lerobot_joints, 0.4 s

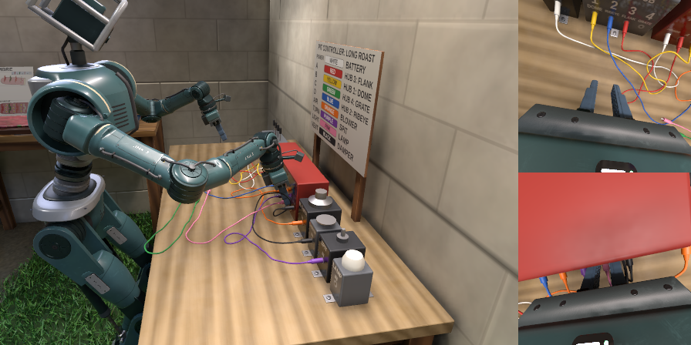R joints 62 22 -65 75 47 -81 46, 611 -132 51, 35 0 -94, -1 -100 0, 18. L joints 27 56 -20 123 53 -96 38, 450 307 131, 41 -1 -91, -1 -100 1, 26. Torso joints 401. Base. Camera 344 -1102 579, 17 90 -40, 98 -18 1
{"right_j1.pos": 62.2, "right_j2.pos": 22.5, "right_j3.pos": -64.6, "right_j4.pos": 74.5, "right_j5.pos": 47.1, "right_j6.pos": -81.0, "right_j7.pos": 45.8, "right_grip.pos": 16, "left_j1.pos": 26.7, "left_j2.pos": 55.7, "left_j3.pos": -20.1, "left_j4.pos": 123.0, "left_j5.pos": 52.9, "left_j6.pos": -95.5, "left_j7.pos": 37.6, "left_grip.pos": 23, "t1.pos": 400.6, "forward.pos": 0.0, "left.pos": 0.0, "turn_left.pos": 0.0}

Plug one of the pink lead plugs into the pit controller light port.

{"right_j1.pos": 60.5, "right_j2.pos": 24.9, "right_j3.pos": -64.8, "right_j4.pos": 79.8, "right_j5.pos": 44.7, "right_j6.pos": -79.7, "right_j7.pos": 48.2, "right_grip.pos": 16, "left_j1.pos": 26.7, "left_j2.pos": 55.6, "left_j3.pos": -20.1, "left_j4.pos": 123.0, "left_j5.pos": 52.9, "left_j6.pos": -95.5, "left_j7.pos": 37.6, "left_grip.pos": 23, "t1.pos": 400.6, "forward.pos": 0.0, "left.pos": 0.0, "turn_left.pos": 0.0}
